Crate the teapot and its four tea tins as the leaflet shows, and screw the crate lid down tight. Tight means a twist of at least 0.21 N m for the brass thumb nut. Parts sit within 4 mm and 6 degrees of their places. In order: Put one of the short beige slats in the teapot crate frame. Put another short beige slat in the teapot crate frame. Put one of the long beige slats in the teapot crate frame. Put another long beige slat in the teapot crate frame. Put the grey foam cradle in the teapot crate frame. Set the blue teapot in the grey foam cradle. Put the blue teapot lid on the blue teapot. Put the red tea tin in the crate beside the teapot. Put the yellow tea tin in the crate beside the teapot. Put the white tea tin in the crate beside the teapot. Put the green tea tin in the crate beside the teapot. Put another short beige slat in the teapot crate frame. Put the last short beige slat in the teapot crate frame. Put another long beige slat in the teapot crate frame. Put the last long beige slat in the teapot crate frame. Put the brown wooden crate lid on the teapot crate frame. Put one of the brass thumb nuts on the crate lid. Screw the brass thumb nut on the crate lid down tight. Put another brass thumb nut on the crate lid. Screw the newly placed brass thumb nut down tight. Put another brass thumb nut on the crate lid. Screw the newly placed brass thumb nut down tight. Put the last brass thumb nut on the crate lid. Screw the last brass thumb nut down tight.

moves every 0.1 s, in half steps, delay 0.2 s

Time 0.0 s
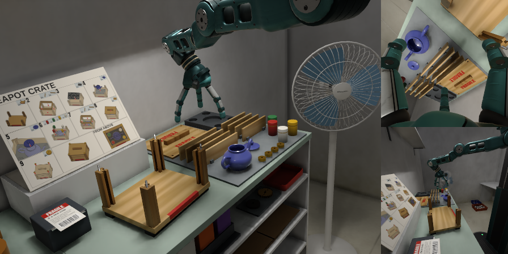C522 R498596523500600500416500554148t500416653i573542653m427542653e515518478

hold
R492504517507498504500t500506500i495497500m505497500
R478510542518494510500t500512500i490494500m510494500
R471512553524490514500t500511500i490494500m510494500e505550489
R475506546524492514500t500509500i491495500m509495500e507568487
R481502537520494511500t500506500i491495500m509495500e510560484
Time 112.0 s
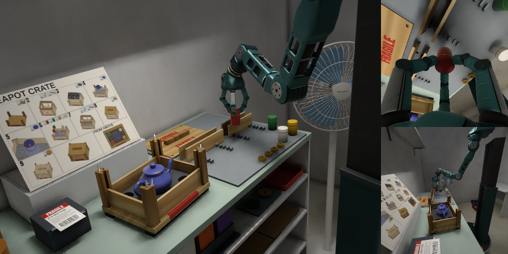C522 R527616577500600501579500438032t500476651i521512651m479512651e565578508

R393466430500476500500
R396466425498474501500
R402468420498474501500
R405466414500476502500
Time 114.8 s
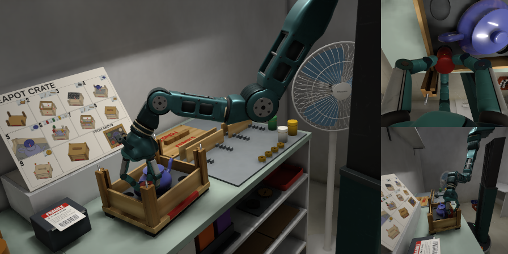C522 R456622459500600500596500529032t500476651i521512651m479512651e538574470

R500512498
R500512498
R500508500
R500504500
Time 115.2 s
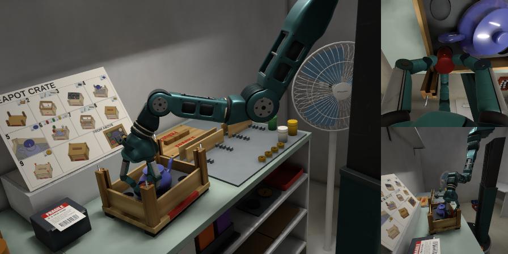C522 R456624458500600500596500529032t500476651i521512651m479512651e538575470

R500502500
R502502500
R502504500
R501514502
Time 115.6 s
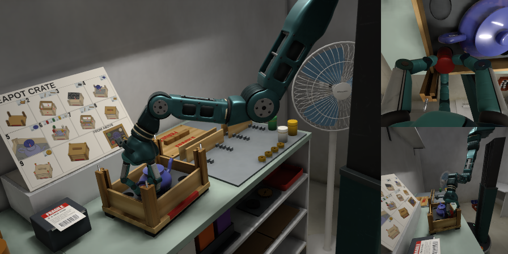C522 R456625458499600500596500529032t500476651i521512651m479512651e538575470

R500520502
R500516500
hold
hold
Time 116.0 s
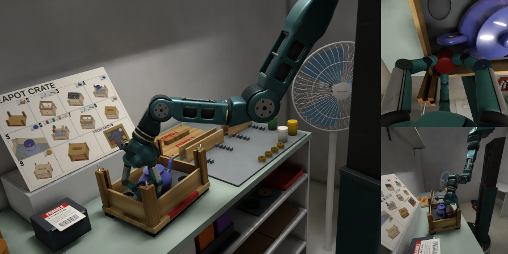C522 R456628459500600500596500529032t500476651i521512651m479512651e539575470

hold
Rt500513494i481489490m518490491
Rt500501500i499500500m501500500
Rt500499500i501500500m499500500
Rt500499500i501501500m499501500
Rt500498500i501501500m499501500
Rt500498500i502501500m498501500
Rt500497500m498501500
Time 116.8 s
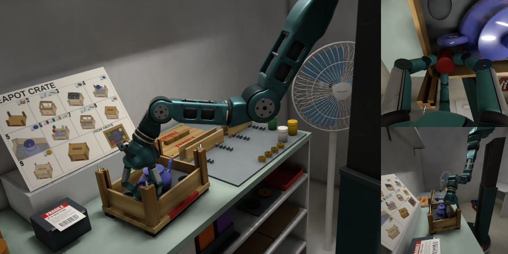C522 R456628459499600500596500529037t500474651i524514652m477514651e539575470

hold
Rt500498500i502501500m498501500
Rt500498501i502501501m498501501
R500488502t500498501m498501501
R500468502t500498501i502501501m498501501
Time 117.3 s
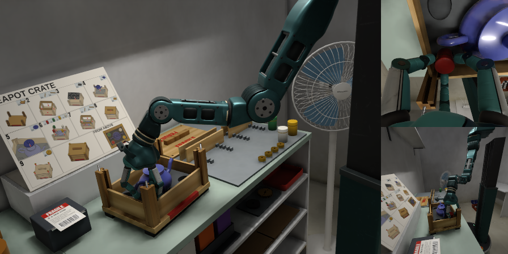C522 R456628459499600500596500529043t500470652i526515652m474515652e539575470

R499438504i501501500
R501408506t500499500
R500404535500506500500
R500430578500514500500
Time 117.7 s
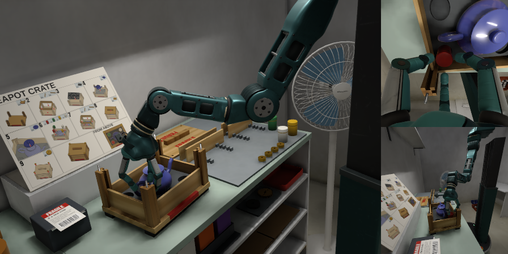C522 R456616459499600500596501529047t500468652i528516653m473516653e537574470

R504458614500520498500
R511478628500522498500
R519486632500524500500
R527490630500524500500
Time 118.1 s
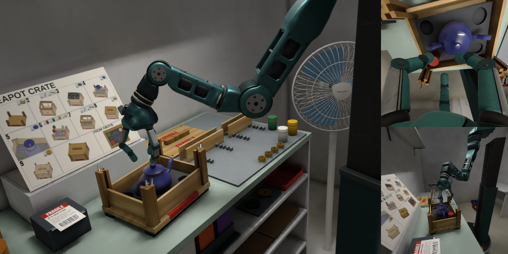C522 R457605480499600500599501517048t500468652i528516653m472516653e536573478

R534488629500524498500
R540488626500524498500
R545490623500524500500
R554498619500524500500
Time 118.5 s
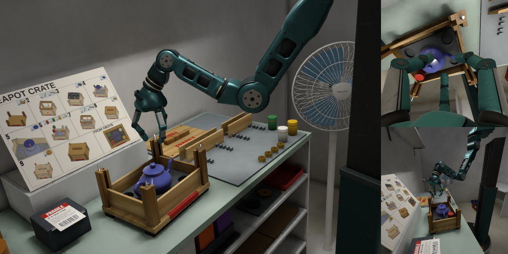C522 R464603507499600500600501499048t500468652i528516653m472516653e538573488

R561504617502524499500
R568512612502524499500
R574518607500524500500
R581522603500524500500
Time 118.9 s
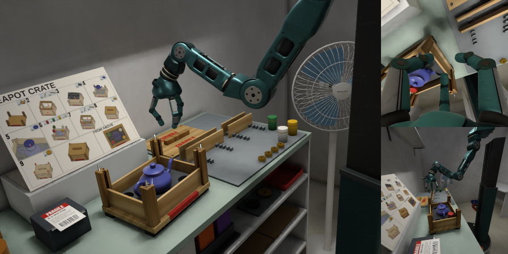C522 R476603532499600500598501481048t500468652i528516653m472516653e544574497

R586522598500524498500
R591524593502524499500
R597524586502526500500
R602522581502526500500
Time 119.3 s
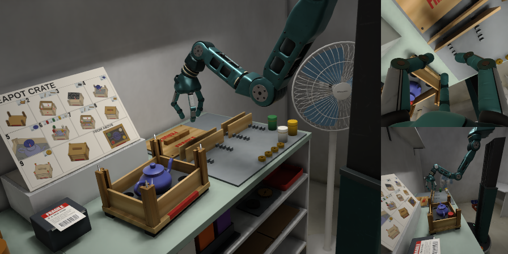C522 R494608553499600500593500464048t500468652i528516653m472516653e553576503

R606522574500524498500
R609524569500524498500
R613524561500526498500
R619522554500526498500
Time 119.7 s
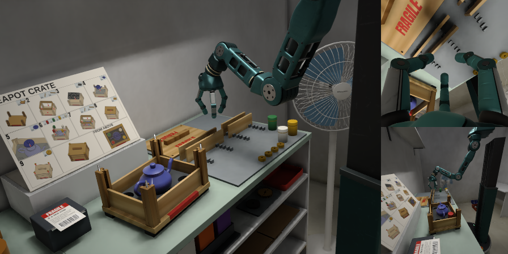C522 R517613569499600500585500448048t500468652i528516653m472516653e563578506

R623522547500524498500
R624522541502524500500
R626524531500526500500
R628524524500526498500
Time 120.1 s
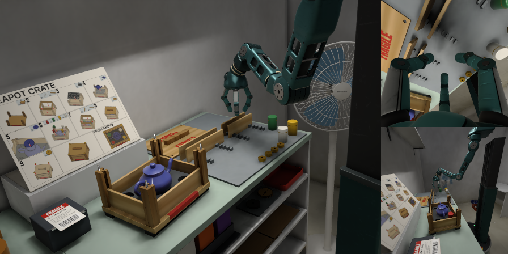C522 R542618580499600500574501433048t500468652i528516653m472516653e573579507

R628522515500526498500
R630522508500526498500
R630524499500526498500
R627524493500526498500
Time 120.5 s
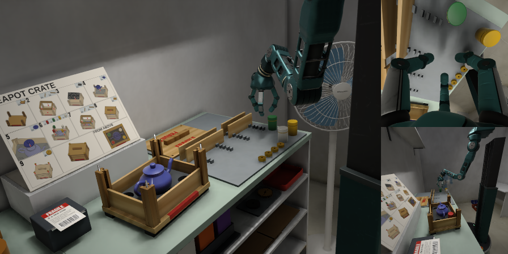C522 R573624583499600500558500419048t500468652i528516653m472516653e581581505

R603526489500522498500
R566532491500514498500
R530528495500506498500
R508514500
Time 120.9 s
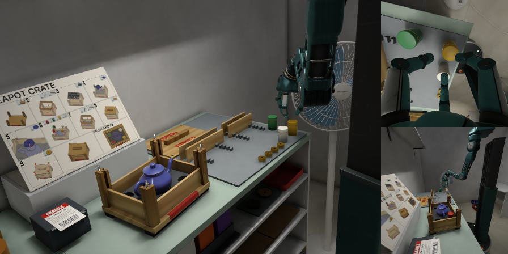C522 R591629581499600500547500412048t500468652i528516653m472516653e587582502

hold
hold
hold
hold
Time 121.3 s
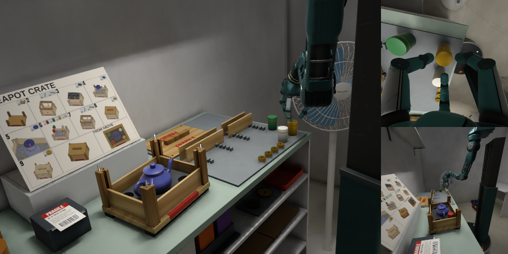C522 R592631581500600500546500411048t500468652i528516653m472516653e587582501

R500512500
R500524502
R500528502
R500524502
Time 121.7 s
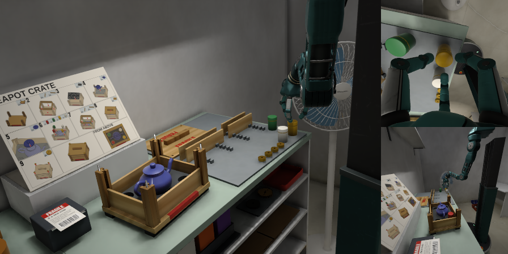C522 R592633581500600500547500411048t500468652i528516653m472516653e587582501

R500516500
hold
hold
hold
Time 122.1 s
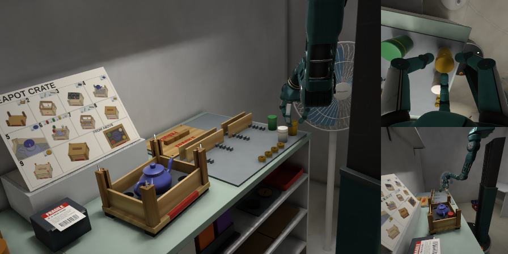C522 R592636582500600500547500411048t500468652i528516653m472516653e587582501

Rt500505500i495497500m505497500
Rt500511500i490494500m510494500
Rt500503499i495497498m505497498
Rt500513495i483490492m517490492
Rt500522489i472484482m528484482
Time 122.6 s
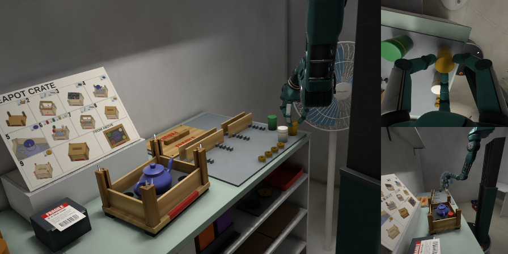C522 R592636582500600500547500411036t500474653i523513653m478513653e587582501

Rt500529485i465480476m534480476
hold
Rm533481477
R498486501
R494466501
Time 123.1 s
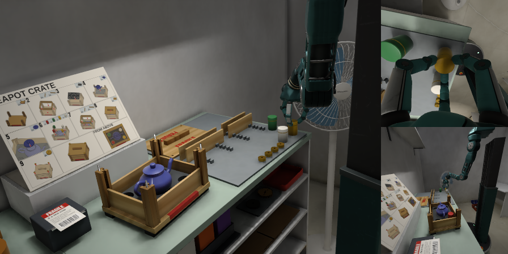C522 R592636582500600500547500411032t500476651i521512651m479512651e587582501

R467454501500490500500
R422454500500476500500
R386462496498466500500
R371470491498462500500
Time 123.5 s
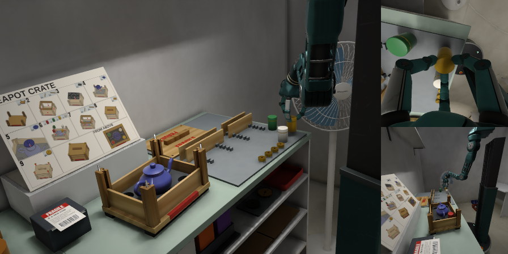C522 R588630582500600500551500414032t500476651i521512651m479512651e585582502

R369476482500460500500
R369476472500460502500
R373476462500460502500
R377476455500460502500
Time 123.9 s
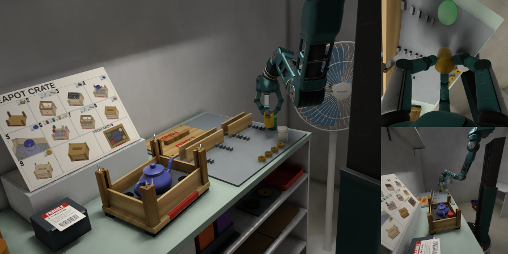C522 R561623579501600500573500431032t500476651i521512651m479512651e578581503

R379476447500460502500
R383476440500460502500
R386476433498460501500
R392476426498460501500
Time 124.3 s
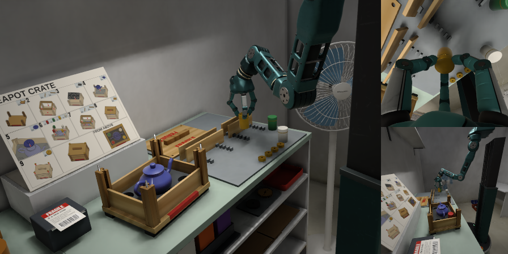C522 R535618569501600500589500455032t500476651i521512651m479512651e570581502

R398476419500460502500
R402476409500458502500
R409476405500458502500
R414474400500460502500
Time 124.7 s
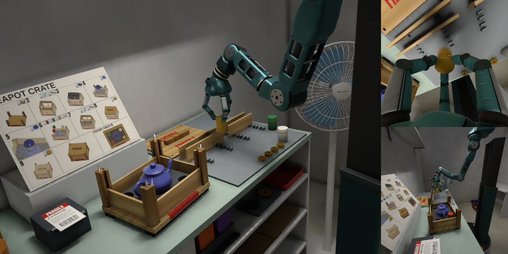C522 R512613553500600500599500483032t500476651i521512651m479512651e563581499

R422476394498460500500
R429476389498460500500
R438476385498458501500
R446474381498458501500
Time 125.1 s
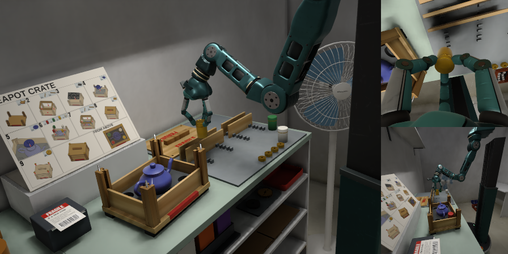C522 R494608531501600500599499514032t500476651i521512651m479512651e556580494

R455480377498458501500
R462488374500460500500
R472520389500464500500
R484568420498474501500
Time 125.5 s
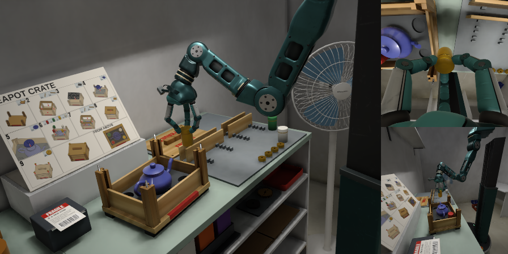C522 R482604502500600501589499546032t500476651i521512651m479512651e550579487

R494592455498486501500
R500580484
R502552500
hold
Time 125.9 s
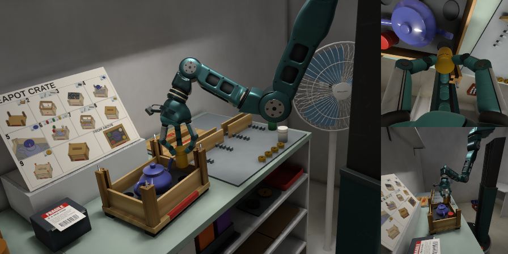C522 R480618490500600500582500557032t500476651i521512651m479512651e554582482

Ri467480477m533480477
R500500500
hold
R500504498
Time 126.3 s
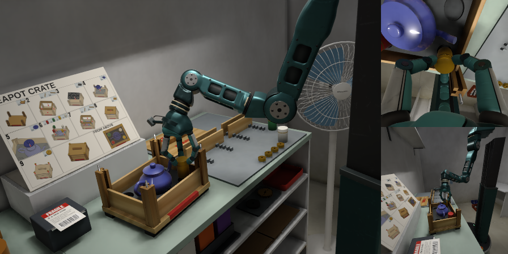C522 R480621491500600500582500557032t500476651i521512651m479512651e556582482

R502512499
R502516499500498500500
R500514498
R498508500
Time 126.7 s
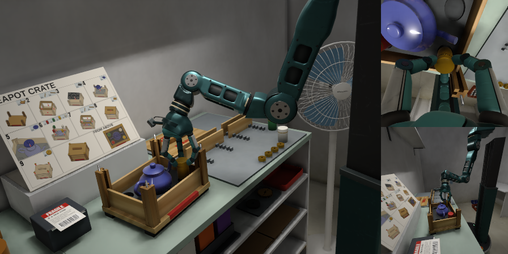C522 R480623490500600500582500557032t500476651i521512651m479512651e556582482

R500504498
hold
R502502500
R501508502
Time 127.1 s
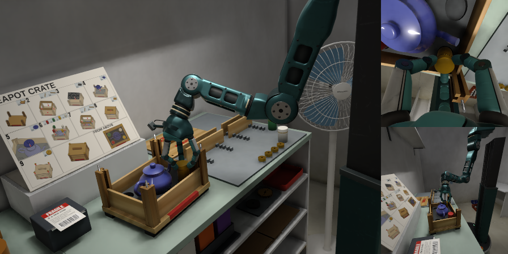C522 R480625490500600500582500557032t500476651i521512651m479512651e557582481

R500518502
R500520500
hold
R500502500
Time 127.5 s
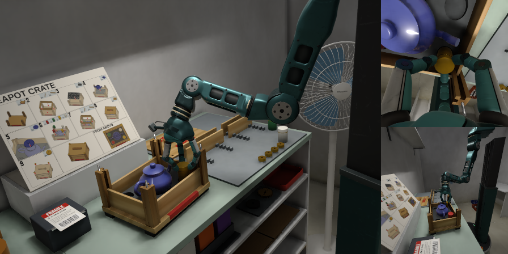C522 R480628490500600500582500557032t500476651i521512651m479512651e557583481

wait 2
Rt500514494i482489491m518489491
Rt500501500i499500500m501500500
Rt500499500i501500500m499500500
Rt500499500i501501500m499501500
Rt500498500i501501500m499501500
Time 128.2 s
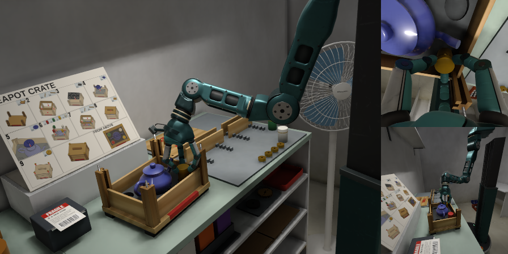C522 R480628490499600500582501557036t500474652i523513652m477513652e557583481

Rt500498500i501501500m498501500
Rt500497500i502501500m498501500
hold
Ri502501500m498501500
Rt500498500i502501500m498501500
R500488500i502501500m498501500
R500468500m498501500
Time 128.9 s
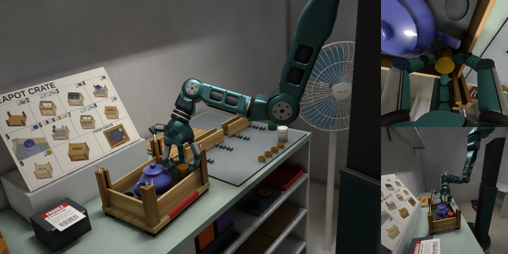C522 R480628490500600500582500557043t500470652i526515652m474515652e557583481

R500438500t500499500
R500408500
R509394506498486500500
R529398517499464498500t500499501
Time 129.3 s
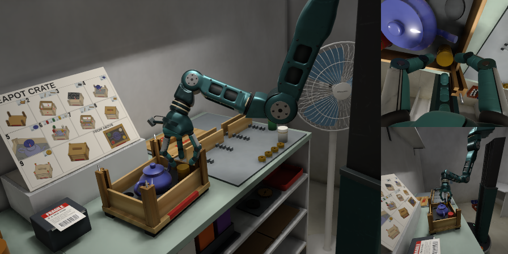C522 R480616490499600500582501557047t500468652i527516652m472516652e555582482

R532420530500448508500
R515448542502440527500i501500500
R497468557504440544500
R488476571512446554500
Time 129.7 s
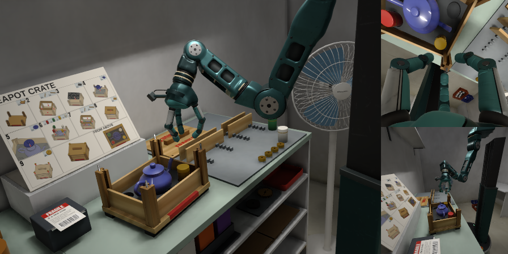C522 R484598497486599499554508584048t500467653i528516652m472516652e551580488

R486486587526454555500
R491500609544462549500
R501512621559468536500
R510516625569474522500
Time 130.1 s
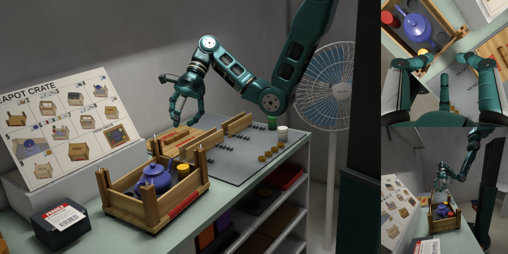C522 R481596518450586510521501598048t500467653i528516652m472516652e557581493

R519516621574476507500
R529514615579474496500
R539512606577472485500
R547510597573470476500
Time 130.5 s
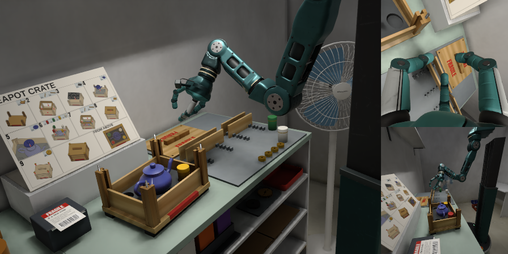C522 R485599541441572538506457590048t500467653i528516652m472516652e561581494

R553508588569468467500
R560508580563466457500
R566508569557464450500
R575510558548462443500
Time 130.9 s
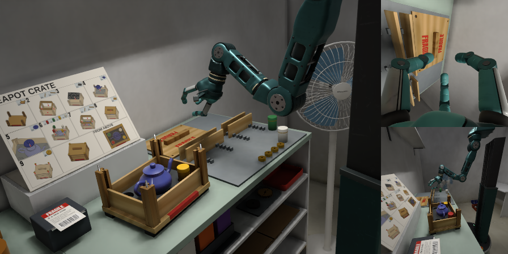C522 R496600560444560556474422557048t500467653i528516652m472516652e563582494

R583512548539462437500
R593514540532464433500
R601518532521464429500
R610520521511464427500
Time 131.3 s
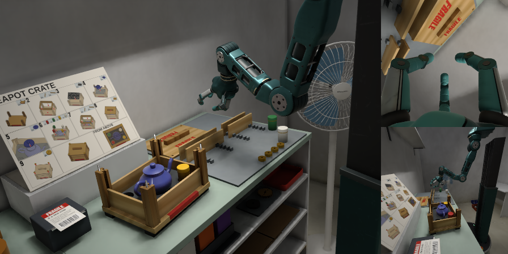C522 R513603570454566559430432521048t500467653i528516652m472516652e565582494

R617524509498466428500
R622528497487468431500
R621532483475470439500
R618536468465472447500
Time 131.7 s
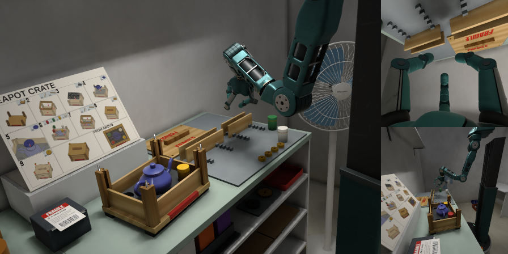C522 R538609572477584549403475498048t500467653i528516652m472516652e568583494

R611540454454470459500
R602544442446468469500
R589544455452458478500
R573538488466442488500
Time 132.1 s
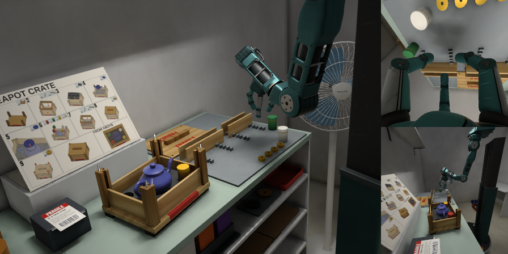C522 R562618562497599517402501478048t500467653i528516652m472516652e573584493

R559532520481430494500
R549528538493424496500
R535530537500434500500
R519534523504458501500
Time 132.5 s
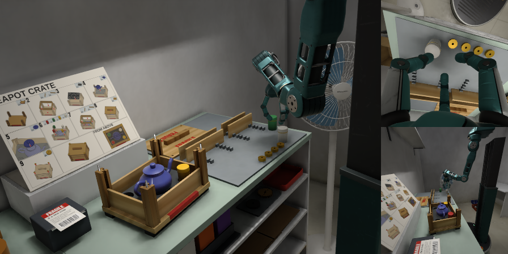C522 R576625564500600498423499436048t500467653i528516652m472516652e577585491

R508528510504478501500
R501514502
R498504501
hold
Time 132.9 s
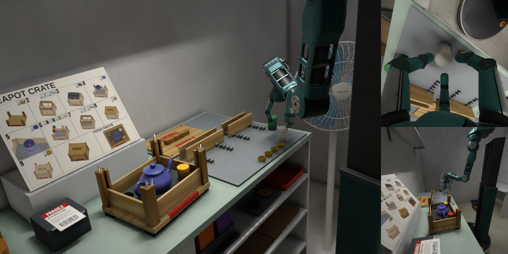C522 R578631567500600499438499421048t500467653i528516652m472516652e579585489

hold
hold
R500510500
R502522500
R502528500500500498500
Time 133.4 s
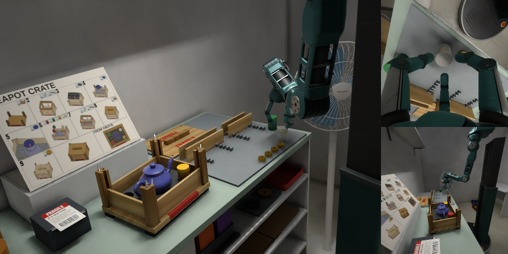C522 R578631567500600500438500422048t500467653i528516652m472516652e579585489

R501524502
R501514502
R502506500
hold
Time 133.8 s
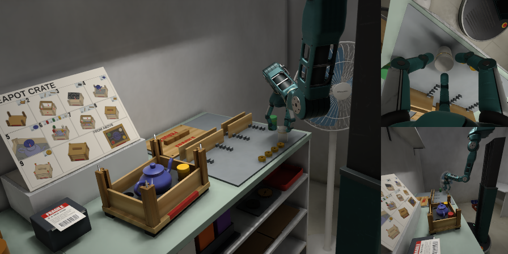C522 R578636567501600500438500421048t500467653i528516652m472516652e579585489

hold
Rt500503500i498499501m502499501
Rt500509500i493496501m506496501
Rt500512500i490494500m510494500
